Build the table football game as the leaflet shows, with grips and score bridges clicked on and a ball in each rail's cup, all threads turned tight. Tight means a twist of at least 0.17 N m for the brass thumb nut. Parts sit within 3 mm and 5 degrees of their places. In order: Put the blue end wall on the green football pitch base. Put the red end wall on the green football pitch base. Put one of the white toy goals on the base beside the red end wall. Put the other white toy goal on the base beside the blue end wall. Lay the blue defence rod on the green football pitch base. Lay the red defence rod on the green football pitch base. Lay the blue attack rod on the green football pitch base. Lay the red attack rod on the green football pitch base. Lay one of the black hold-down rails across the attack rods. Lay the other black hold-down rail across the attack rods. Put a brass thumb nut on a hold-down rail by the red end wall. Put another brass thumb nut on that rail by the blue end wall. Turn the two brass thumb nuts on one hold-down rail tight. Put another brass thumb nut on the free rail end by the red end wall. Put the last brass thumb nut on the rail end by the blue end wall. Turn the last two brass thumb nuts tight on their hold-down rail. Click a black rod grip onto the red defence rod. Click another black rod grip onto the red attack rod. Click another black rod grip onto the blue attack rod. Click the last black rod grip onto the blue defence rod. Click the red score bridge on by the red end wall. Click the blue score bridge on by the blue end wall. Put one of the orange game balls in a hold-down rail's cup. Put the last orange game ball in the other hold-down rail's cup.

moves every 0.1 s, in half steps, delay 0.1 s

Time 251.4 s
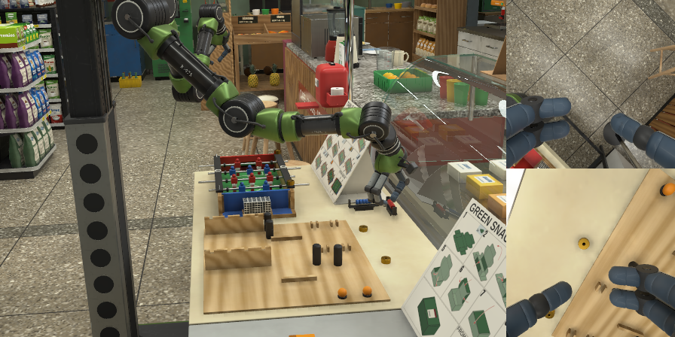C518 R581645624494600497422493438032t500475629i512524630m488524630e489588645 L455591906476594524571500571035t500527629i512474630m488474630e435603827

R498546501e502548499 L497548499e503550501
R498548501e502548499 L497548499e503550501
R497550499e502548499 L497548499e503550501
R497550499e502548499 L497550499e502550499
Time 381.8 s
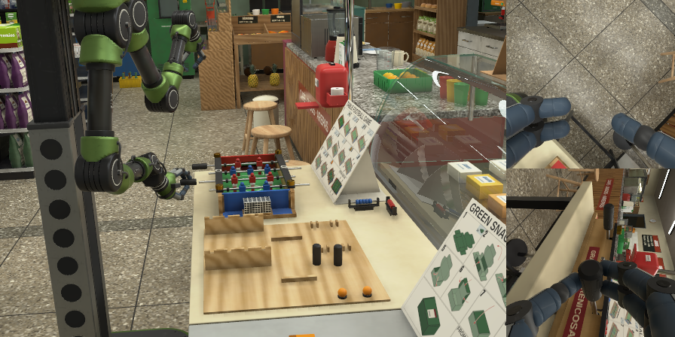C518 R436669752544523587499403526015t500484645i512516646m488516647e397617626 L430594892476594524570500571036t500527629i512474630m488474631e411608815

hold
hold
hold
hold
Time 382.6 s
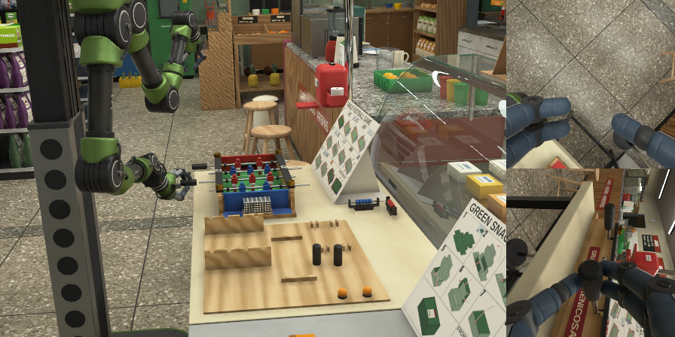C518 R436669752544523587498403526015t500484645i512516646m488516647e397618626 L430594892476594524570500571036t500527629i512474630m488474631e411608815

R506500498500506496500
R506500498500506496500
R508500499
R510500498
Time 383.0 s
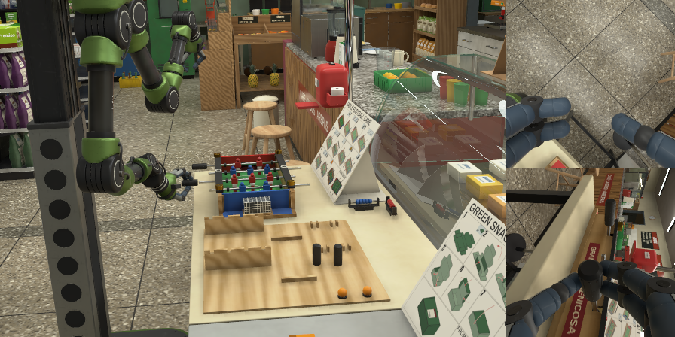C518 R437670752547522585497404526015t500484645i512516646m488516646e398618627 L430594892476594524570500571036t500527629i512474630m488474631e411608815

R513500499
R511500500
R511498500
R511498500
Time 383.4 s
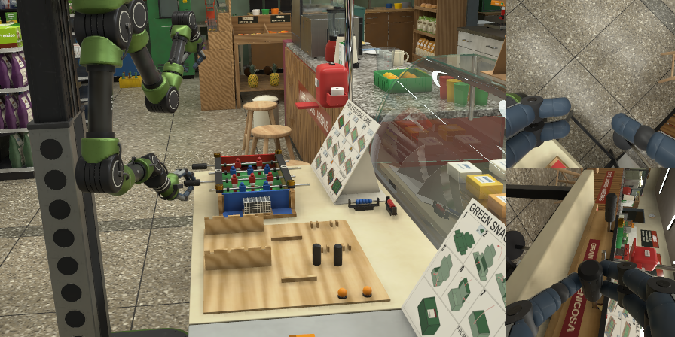C518 R439670752548521585496404526015t500484645i512516646m488516646e397618628 L430594892476594524570500571036t500527629i512474630m488474631e411608815

R513498499
R513500499
R510500498
R510500498
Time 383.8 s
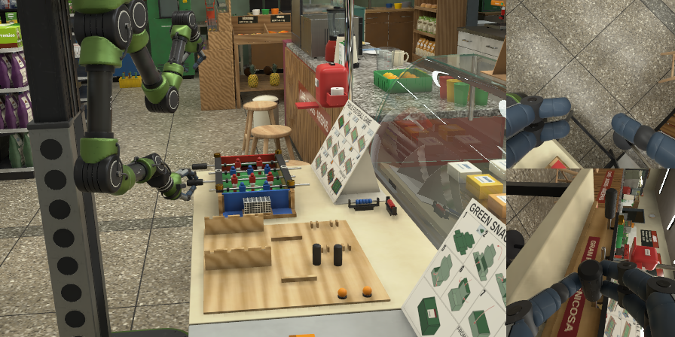C518 R442670753548521585496404526015t500484645i512516646m488516646e396618628 L430594892476594524570500571036t500527629i512474630m488474631e411608815

R511498500
R511498500
R511498500
R512500497
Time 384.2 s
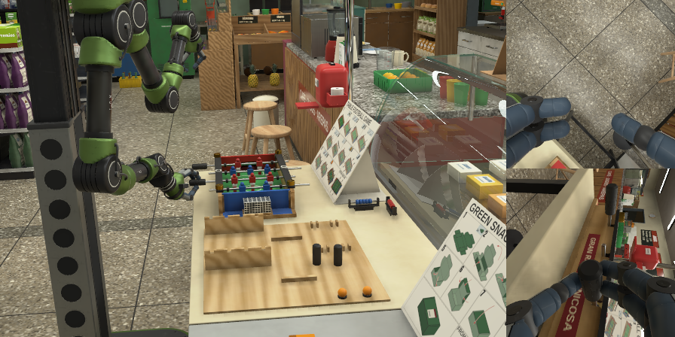C518 R444670753548521585496404526015t500484645i512516646m488516646e395618629 L430594892476594524570500571036t500527629i512474630m488474631e411608815

R510500498
R511500500
R511498500
R513498499
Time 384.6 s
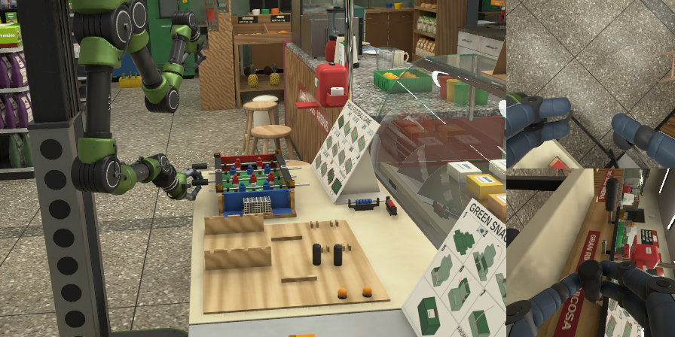C518 R446670753548521585496404526015t500484645i512516646m488516646e394619630 L430594892476594524570500571036t500527629i512474630m488474631e411608815

R511500500
R508500499
hold
hold
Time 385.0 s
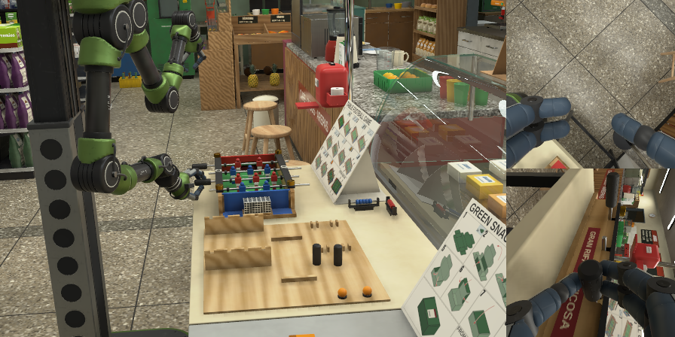C518 R448670753548521585496404526015t500484645i512516646m488516646e394619631 L430594892476594524570500571036t500527629i512474630m488474631e411608815

hold
hold
hold
R502504499t500518493i500483493m500483493
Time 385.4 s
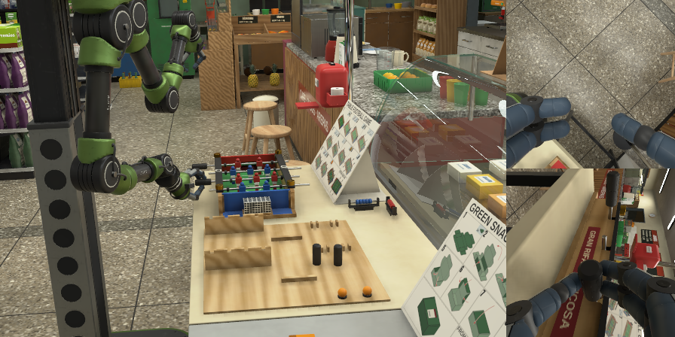C518 R448670753548521585496404526015t500484645i512516646m488516646e394619631 L430594892476594524570500571036t500527629i512474630m488474631e411608815

R506508498t500524489i500479490m500479490
R508512499m500478490
R508514499i500479490
R508514499i500478490m500476489
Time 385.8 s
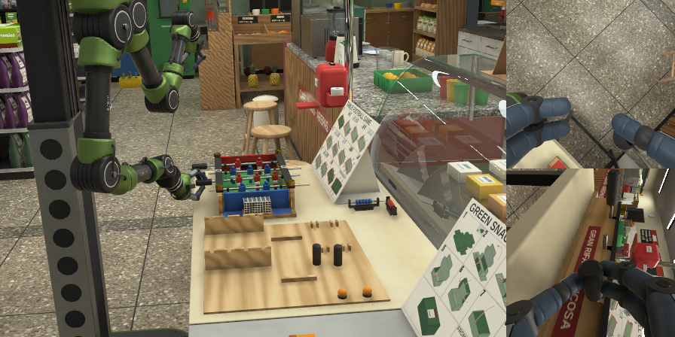C518 R449670753548521585496403526014t500485645i512516646m488516646e393619632 L429594892476594524570500571036t500527629i512474630m488474631e411608815

R512512497
R514510496
R516510497t500522488i500478491m500476491
R519510498
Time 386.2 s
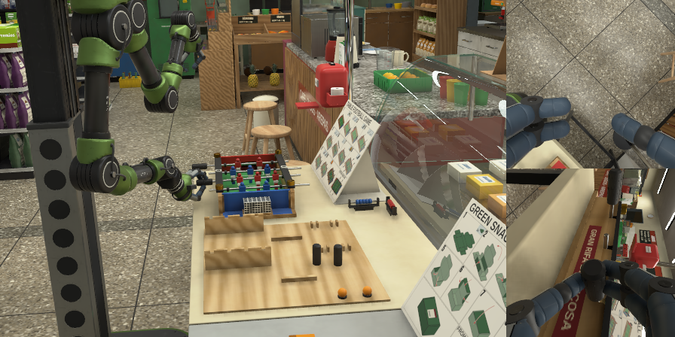C518 R450671753548520585495403525014t500487644i512518646m488518647e393619633 L429594892476594524570499571036t500527629i512474630m488474631e411608815

R521510498
R521508498
R519510498
hold
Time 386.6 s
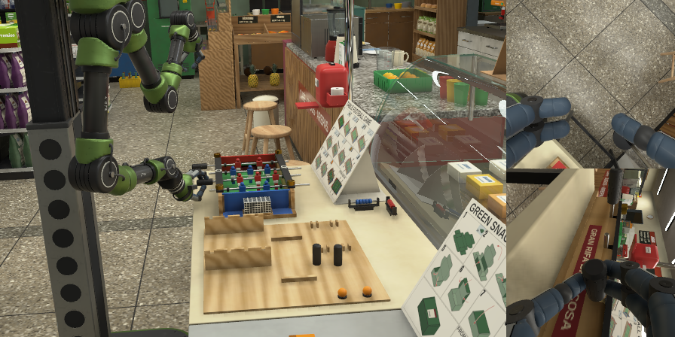C518 R450671753547520586495403526013t500488643i512518646m488519647e393619633 L428594892476594524570499571036t500527629i512474630m488474631e411608815

hold
hold
hold
hold
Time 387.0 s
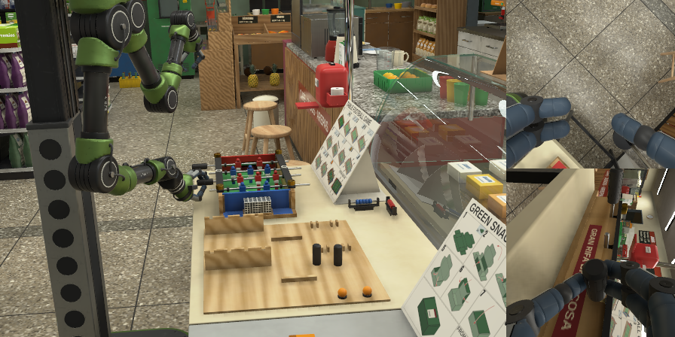C518 R451671753548520586495403525013t500488643i512519647m488519647e393619633 L428594892477594524570499571036t500527629i512474630m488474631e411608815

R510508498503502503500t500516493i500481493m500479492
R504506498511502504500t500512495i500484495m500481494
R497504497512500503500t500510496i500486495m500484494
R490502498514500503500t500508497i500487496m500485495
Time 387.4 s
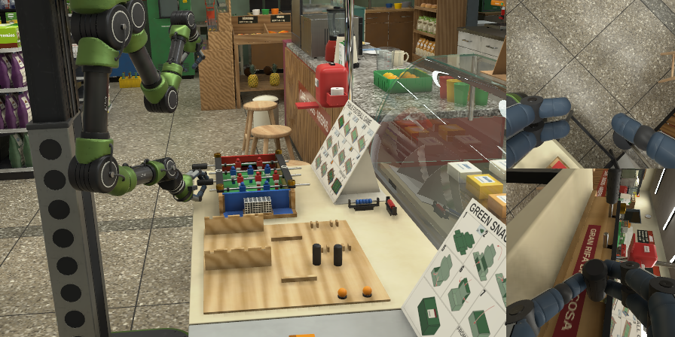C518 R450671753548518586495403523014t500488643i512519647m488520647e393619633 L429594892476594524570499571036t500527629i512474630m488474631e411608815

R484502498516500502500t500507497i500488496m500486495
R480500498516500502500t500507498i500489497m500488497
R477498497516500502500t500507498i500490497m500489497
R477498497515498500500t500507498i500491497m500490497
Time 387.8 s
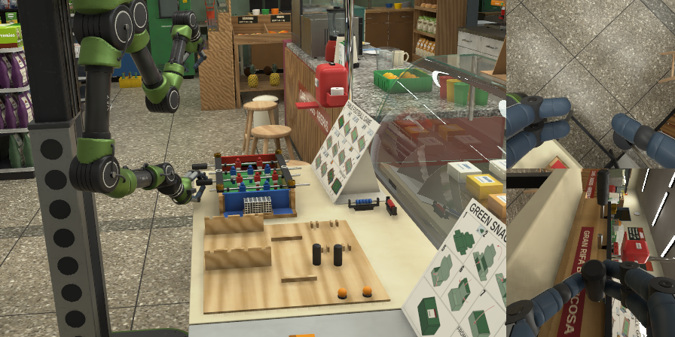C518 R449671753548510587496401514015t500486644i512518647m488519647e393619631 L430594892476594524570500571036t500527629i512474630m488474631e411608815

R481498497i500492497
Rt500507497m500492498
Ri500493498
hold
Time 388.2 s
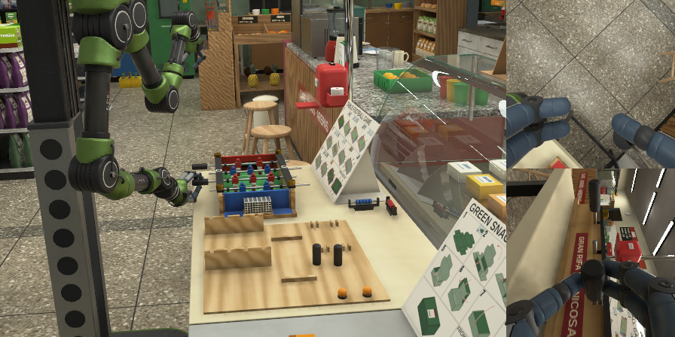C518 R446670753547505588496400507015t500485644i512518647m488518647e393618629 L430594892476594524570500571036t500527629i512474630m488474631e411608815

hold
Rt500505498i500495498m500495498
Rt500501500i500498500m500498500
Rt500499500i500501500m500501500
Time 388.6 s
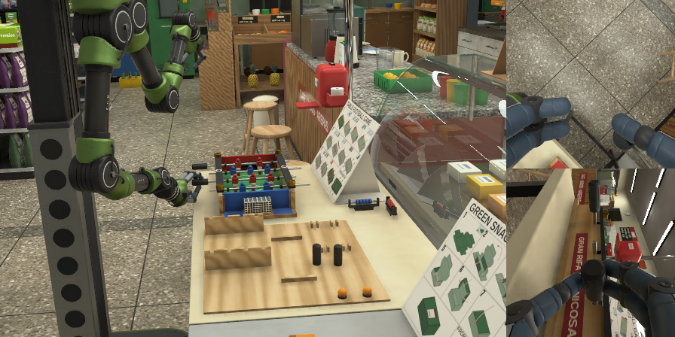C518 R446670753547504588496400507016t500485644i512518647m488518647e393618629 L430594892476594524570500571036t500527629i512474630m488474631e411608815

Rt500498500i500502500m500502500
Rt500497500i500503500m500503500
Rt500495500i500504500m500504500
Rt500492500i500505499m500506499
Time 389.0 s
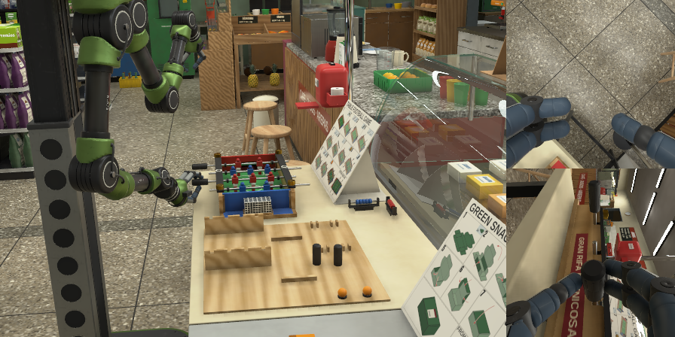C518 R446670753547504588496400507021t500482644i512521647m488521647e393618629 L430594892476594524570500571036t500527629i512474630m488474631e411608815

Rt500493501m500504499
Rt500495501
Ri500501500
hold
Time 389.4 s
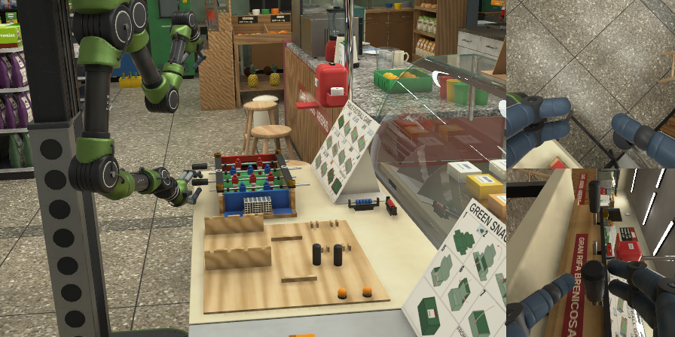C518 R446670753547504588496400507033t500475645i512525646m488525646e393618629 L430594892476594524570500571036t500527629i512474630m488474631e411608815

hold
hold
R489498481
R483496460499504503500
